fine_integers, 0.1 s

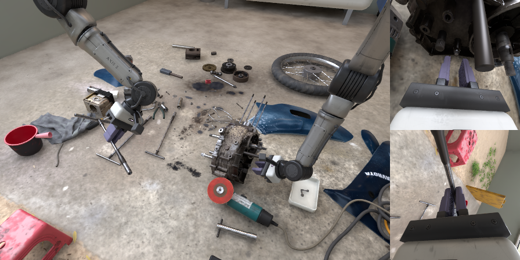R 233 -412 342, 61 -45 -64, 51 -39 76, 8. L -9 53 90, -32 -72 -62, -95 20 26, 21. Base. Camera 626 -1 839, -69 -24 -68, -33 94 0
23325,-41227,34235,20776,10331,4911,842,-943,5289,9030,15443,-16726,4357,2122,0,0,0

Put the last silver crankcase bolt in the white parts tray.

23342,-41300,34310,20777,10311,4880,0,-1406,4178,8059,15443,-16741,4348,2174,-1,-12,0
